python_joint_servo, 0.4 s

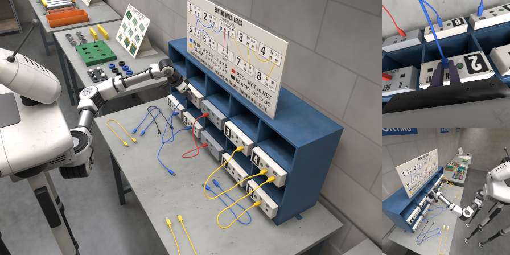R joints -68 97 74 86 -86 -77 -19, 856 230 274, 51 0 -86, 1 100 0, 14. Torso joints 606. Base. Camera 176 -976 1173, 39 68 -62, 87 -50 0
arm.servo_j([-1.181, 1.696, 1.292, 1.499, -1.502, -1.350, -0.335])
arm.gripper.move(0.014)
torso.move(0.606)
base.move(0.000, 0.000, 0.000)

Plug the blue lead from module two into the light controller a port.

arm.servo_j([-1.182, 1.696, 1.292, 1.500, -1.502, -1.351, -0.335])
arm.gripper.move(0.028)
